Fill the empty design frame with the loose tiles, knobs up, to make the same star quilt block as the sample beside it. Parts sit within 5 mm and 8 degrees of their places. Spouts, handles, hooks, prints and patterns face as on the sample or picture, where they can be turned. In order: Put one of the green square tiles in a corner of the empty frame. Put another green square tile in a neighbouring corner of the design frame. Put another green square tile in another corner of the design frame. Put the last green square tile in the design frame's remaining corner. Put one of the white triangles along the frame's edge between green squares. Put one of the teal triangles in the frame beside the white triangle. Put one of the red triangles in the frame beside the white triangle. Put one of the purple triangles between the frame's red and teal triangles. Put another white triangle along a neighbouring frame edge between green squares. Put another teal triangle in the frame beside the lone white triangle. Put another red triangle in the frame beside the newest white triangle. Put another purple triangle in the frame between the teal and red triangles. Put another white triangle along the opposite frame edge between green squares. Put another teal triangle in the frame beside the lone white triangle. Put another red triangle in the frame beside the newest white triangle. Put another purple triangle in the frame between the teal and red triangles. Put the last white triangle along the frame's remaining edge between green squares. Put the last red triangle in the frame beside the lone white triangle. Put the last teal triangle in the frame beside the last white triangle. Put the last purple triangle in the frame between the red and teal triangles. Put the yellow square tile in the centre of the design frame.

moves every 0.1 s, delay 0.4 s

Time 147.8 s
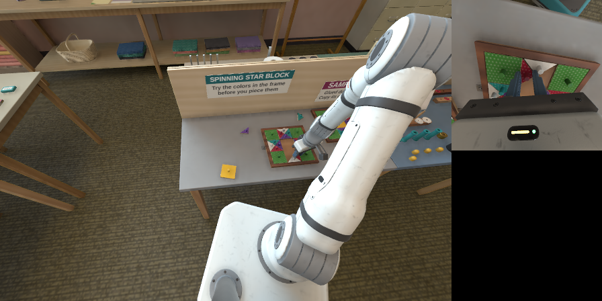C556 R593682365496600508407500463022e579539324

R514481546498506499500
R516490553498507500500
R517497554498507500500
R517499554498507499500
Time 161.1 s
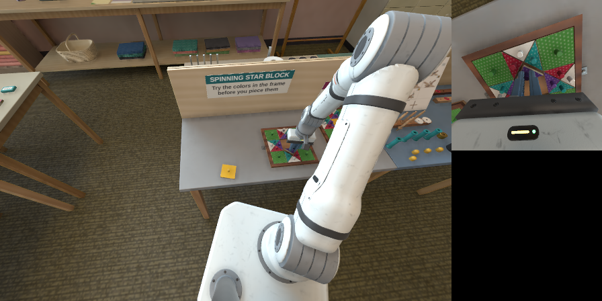C556 R587680370499600501401499511009e573540327

hold
R500500500500500500513
hold
hold
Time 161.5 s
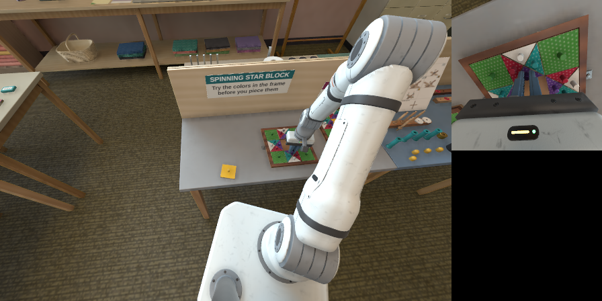C556 R587682369500600500401500511009e574541328

hold
R500498499
R499486499
R496473498
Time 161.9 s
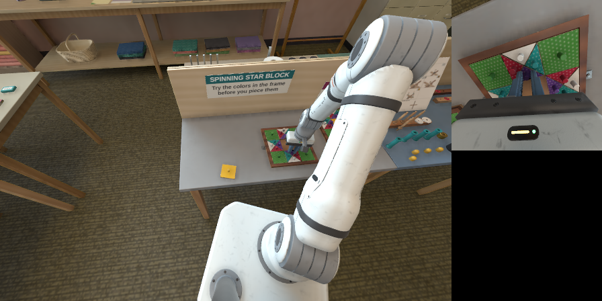C556 R587682369500600500401500511022e573541328

R479469493
R461475487500499500500
R450485484500498500500
R446494483500498500500
